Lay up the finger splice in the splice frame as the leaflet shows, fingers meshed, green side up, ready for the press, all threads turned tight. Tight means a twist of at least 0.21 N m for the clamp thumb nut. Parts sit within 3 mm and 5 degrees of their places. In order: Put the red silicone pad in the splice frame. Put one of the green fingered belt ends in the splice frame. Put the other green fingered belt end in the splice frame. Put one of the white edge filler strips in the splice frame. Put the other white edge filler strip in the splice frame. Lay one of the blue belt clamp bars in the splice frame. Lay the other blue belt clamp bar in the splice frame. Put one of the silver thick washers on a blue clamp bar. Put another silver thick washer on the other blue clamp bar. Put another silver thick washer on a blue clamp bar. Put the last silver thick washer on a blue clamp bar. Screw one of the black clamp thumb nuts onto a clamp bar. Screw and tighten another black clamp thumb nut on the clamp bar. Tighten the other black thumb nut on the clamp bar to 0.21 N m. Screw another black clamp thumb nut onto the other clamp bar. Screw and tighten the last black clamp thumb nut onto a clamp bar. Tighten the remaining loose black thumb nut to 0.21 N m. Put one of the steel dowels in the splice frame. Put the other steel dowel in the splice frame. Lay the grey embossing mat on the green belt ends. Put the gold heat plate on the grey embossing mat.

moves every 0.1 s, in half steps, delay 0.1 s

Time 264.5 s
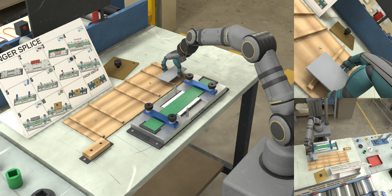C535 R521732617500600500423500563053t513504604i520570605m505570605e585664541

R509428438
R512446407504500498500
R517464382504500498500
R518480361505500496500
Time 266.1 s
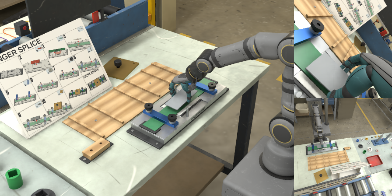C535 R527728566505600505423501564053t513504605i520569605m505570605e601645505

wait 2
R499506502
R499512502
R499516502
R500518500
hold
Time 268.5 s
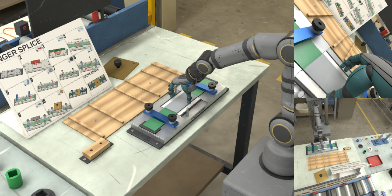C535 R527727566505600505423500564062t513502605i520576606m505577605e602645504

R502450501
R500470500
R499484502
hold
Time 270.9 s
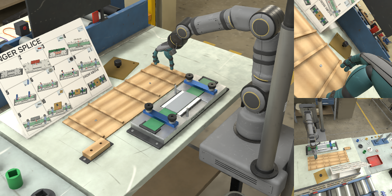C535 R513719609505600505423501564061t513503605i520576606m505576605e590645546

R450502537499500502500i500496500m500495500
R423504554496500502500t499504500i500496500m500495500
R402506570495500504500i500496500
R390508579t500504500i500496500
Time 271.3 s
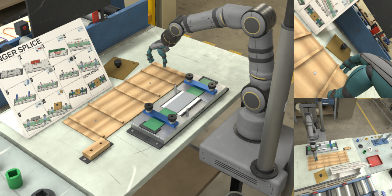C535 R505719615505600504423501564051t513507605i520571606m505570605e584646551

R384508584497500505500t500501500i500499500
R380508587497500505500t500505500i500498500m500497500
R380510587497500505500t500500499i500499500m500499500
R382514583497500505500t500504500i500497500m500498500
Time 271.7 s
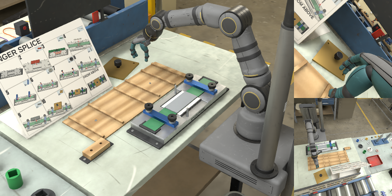C535 R487720628503600502423501564045t513510605i520568606m505567605e570653564

R397518574499500506500t500499500i500500499m500501500
R417522560i500501500
R446524540500500504500t500499500
R469522524m500501500
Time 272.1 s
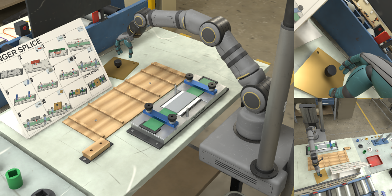C535 R470724640501600500423501564045t513510605i520568605m505568605e554670578

R487516511
hold
hold
hold
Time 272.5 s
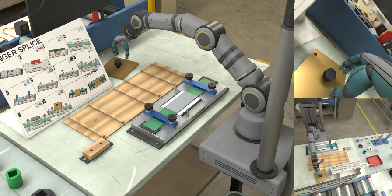C535 R469726641500600500423500564045t513510605i520568606m505568605e553673579

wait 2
R493502500
R486508501
R478516498
R475524499
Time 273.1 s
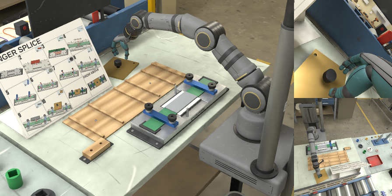C535 R468726641500600500423500564045t513510605i520568606m505568605e552674579

R480530498
R488534500t500503500i500497500m500497500
R495534501t500505500i500495500m500495500
R497530501t500505500i500495500m500495500
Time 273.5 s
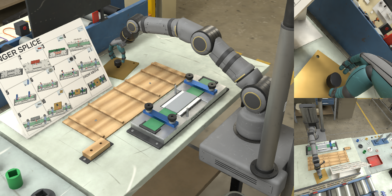C535 R464731641500600500423500564045t513511605i520568606m505568605e549678580

R500520500t500505500i500494500m500495500
Rt500504500i500494500m500495500
Rt500504500i500494500m500495500
Rt500504500i500494500m500495500
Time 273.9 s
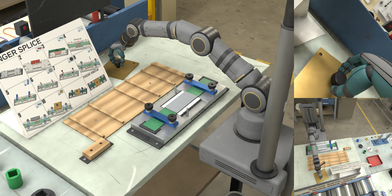C535 R464735641500600500423500564032t513517605i520561606m505561605e549679580

Rt500505500i500499500m500495500
Rt500504499i500497499m500498499
Rt501512497i499493498m500495498
Rt502520494i499489497m500491496
R500490500t502521493i498488496m500490496
R500474500t502522493i498487496m499489496
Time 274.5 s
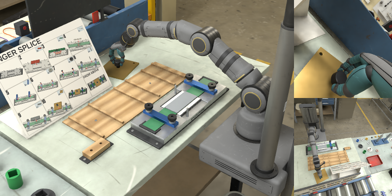C535 R464735641500600500423500564025t513520604i520558605m506558605e549679580

R506454494500498500500
R517434483500496500500
R536422463500492500500
R554422441500486500500
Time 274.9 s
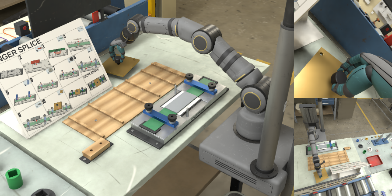C535 R466727639500600500422500562025t513520604i520557605m505557605e551673578

R571432421500480500500
R581446408500476500500
R585458404500474500500
R589466402500470500500
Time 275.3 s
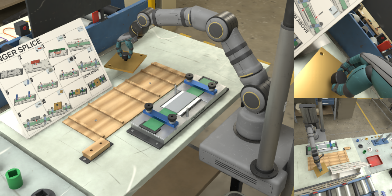C535 R475718628500600500416499554025t513520604i520557605m505557605e561661572

R589474402498466499500
R589478402498462499500
R585482404498460499500
R584484406499456497500
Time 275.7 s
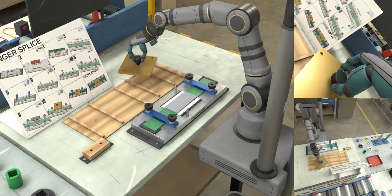C535 R489714612499600500408499538025t513520604i520557605m505557605e575650562

R583488408499452497500
R583488408498448499500
R581490408498444499500
R580490410498440499500
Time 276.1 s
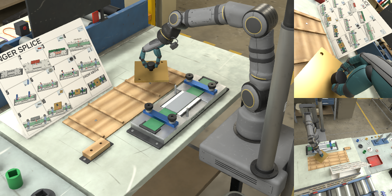C535 R503713595500600500400500510025t513520604i520557605m505557605e588645547

R576492413500438500500
R575494414497436501500
R574496416497436501500
R575498417497434501500
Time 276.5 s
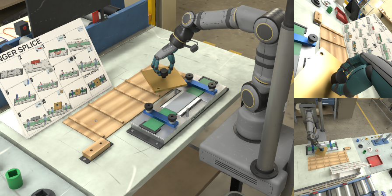C535 R515712581500600501403500476025t513520604i520557605m505557605e594645537

R572504419498436499500
R566510425498438499500
R552518440498450499500
R535522461498466499500
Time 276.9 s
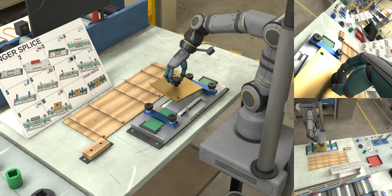C535 R524713570499600501414500449025t513520604i520557605m505557605e598646532

R520520479498480499500
R510512492
hold
hold
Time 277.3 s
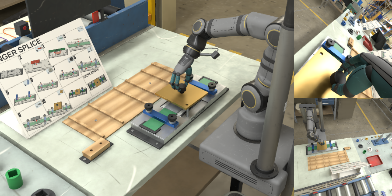C535 R528717566500600500420500439024t512520604i520557605m505556605e599646531

R499498502
R499498502
hold
R499498502498496499500
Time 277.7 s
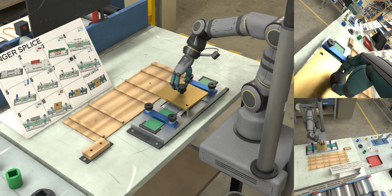C535 R528717566500600500421500439024t512520604i520557605m505556605e599646531

R497498501498490499500
R495502501498488499500
R496506500
R497510501
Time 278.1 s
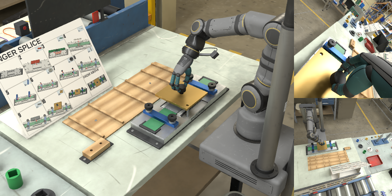C535 R527717566500600499423500436024t512520604i520557605m505556605e598646533

R500510500
R501512503
R501512503
R501512503
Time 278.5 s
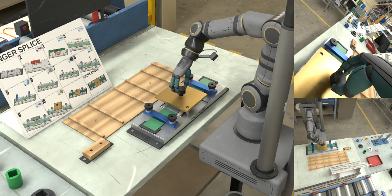C535 R527720566500600499424500435024t512520604i520557605m505556605e597646534

R499512502
R500510500
R500512500
R500512500
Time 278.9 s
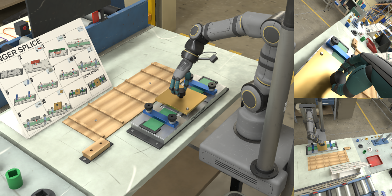C535 R527722566500600499424500435024t512520604i520557605m505556605e597646535

R501512503
R501508503
R501504503
hold
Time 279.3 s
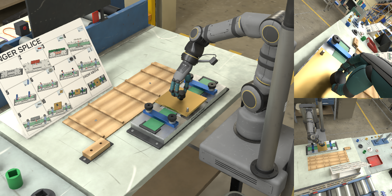C535 R527724566500600499424500435024t512520604i520557605m505556605e596645536

hold
R500498500
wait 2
R499500502t501511498i499493499m500496499
Rt500501500i500499500m500499500
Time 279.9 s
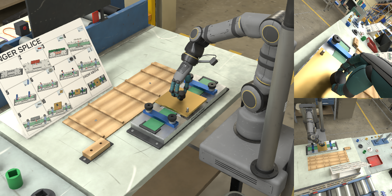C535 R527724566500600499424500435025t512520604i520558606m505556605e596645536

Rt500499500i500501500m500501500
Rt500499500i500502500m500502500
Rt500499500i500502500m500502500
Rt500498500i500503500m500503500
Rt500495500i500505500m500506500
Rt500496500
Rm501504500
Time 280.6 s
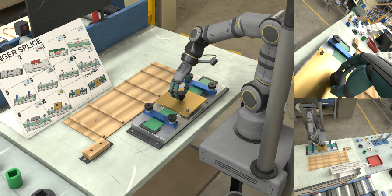C535 R527724566500600499424500435035t512515605i520563606m505562605e596645536

hold
R502490501t500498500i500503500m501503500
R502474501m500503500
R503452499
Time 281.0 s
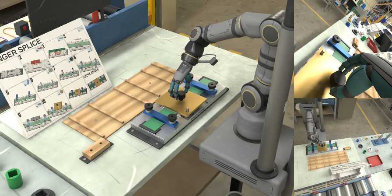C535 R527723566500600499424500435042t512513605i520566606m506566605e596646535

R509428493
R517410487e526512453
R530400478e532516442
R533406476
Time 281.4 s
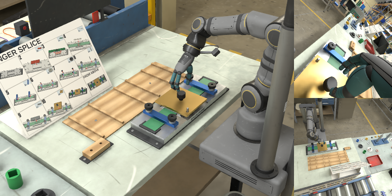C535 R529713564500600499424500435043t512512605i520567606m505567605e599646531

R528420480
R516444489
R508468495
hold
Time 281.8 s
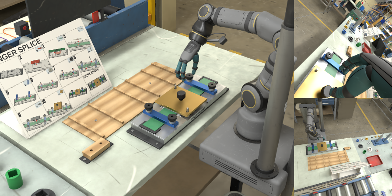C535 R533700561500600500424500435043t512512605i520567606m505567605e603649524

hold
hold
hold
hold
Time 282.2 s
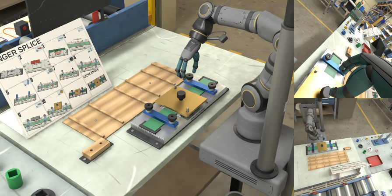C535 R533699561500600499424500435043t512512605i520567606m505567605e604649524

hold
hold
hold
hold
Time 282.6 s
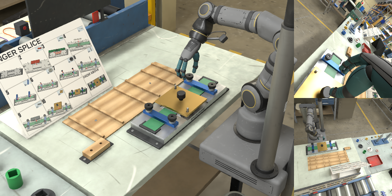C535 R533699561500600499424500435043t512512605i520567606m505567605e604649524

hold
hold
hold
hold
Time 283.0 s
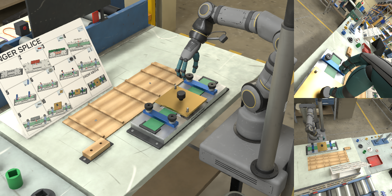C535 R533699561500600499424500435043t512512605i520567606m505567605e604649524

done
